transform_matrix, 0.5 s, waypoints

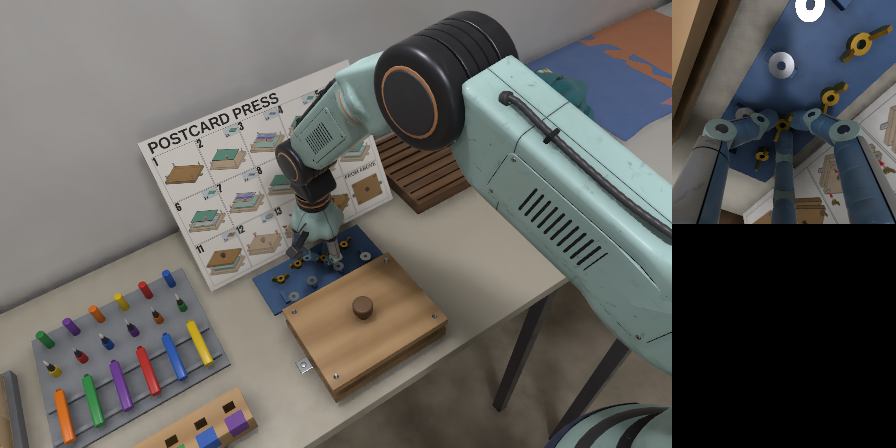R 576 163 801, 0 0 -100, 98 22 0, 12, tips 0 -15 147, 12 7 146, -11 7 147. Base. Camera 0 334 1559, 63 -22 -75, -42 -90 -8
matrix: -0.215 0.977 -0.004 0.576 0.977 0.215 0.000 0.163 0.001 -0.004 -1.000 0.801; gripper: 0.012; thumb: 0.000 -0.015 0.147; index: 0.012 0.007 0.146; middle: -0.011 0.007 0.147
base: 0.000 0.000 0.000

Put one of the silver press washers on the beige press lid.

matrix: -0.202 0.979 -0.003 0.581 0.979 0.202 0.000 0.163 0.000 -0.003 -1.000 0.803; gripper: 0.000; thumb: 0.000 -0.008 0.145; index: 0.008 0.004 0.144; middle: -0.008 0.005 0.145
base: 0.001 0.000 0.000
